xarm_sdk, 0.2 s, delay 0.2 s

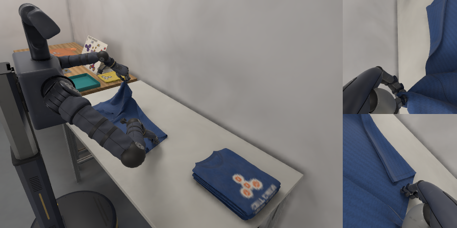R 448 -156 21, -3 -1 -100, 95 31 -3, 96, tips 15 -12 123, 21 106 124, 4 106 125, -13 106 122, -28 104 102. L 548 329 213, 36 30 -88, -64 77 1, 0, tips 17 -44 122, 22 -57 125, 8 -53 123, -10 -43 56, -22 -42 51. Base. Camera -37 -1074 876, 49 70 -52, 83 -55 5
right.set_servo_cartesian([447.6, -155.9, 21.3, -178.1, 0.1, 108.1])
right.set_gripper_position(850)
right.move_thumb(14.6, -11.9, 123.0)
right.move_index(21.4, 105.9, 124.1)
right.move_middle(3.9, 106.2, 125.4)
right.move_ring(-12.7, 106.5, 121.9)
right.move_little(-28.1, 104.5, 102.1)
left.set_servo_cartesian([547.9, 329.2, 212.6, 179.6, 27.8, -140.8])
left.set_gripper_position(0)
left.move_thumb(17.3, -44.2, 122.1)
left.move_index(22.3, -57.3, 125.4)
left.move_middle(7.9, -52.9, 123.4)
left.move_ring(-9.9, -43.2, 56.1)
left.move_little(-21.9, -42.0, 51.3)
base.move(0.0, 0.0, 0.0)

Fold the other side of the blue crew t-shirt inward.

right.set_servo_cartesian([446.9, -155.9, 19.5, -178.0, 0.1, 108.1])
right.move_thumb(14.7, -12.1, 123.5)
right.move_index(21.3, 106.1, 124.5)
right.move_middle(4.0, 106.3, 125.4)
right.move_ring(-12.6, 106.4, 121.9)
right.move_little(-28.4, 104.5, 101.8)
left.set_servo_cartesian([547.8, 329.2, 212.6, 179.6, 27.8, -140.7])
left.move_thumb(19.1, -69.9, 108.5)
left.move_index(19.9, -39.9, 117.9)
left.move_middle(5.3, -41.2, 117.1)
left.move_ring(-10.2, -42.7, 55.6)
left.move_little(-21.4, -41.3, 51.5)
base.move(0.1, 0.0, 0.0)
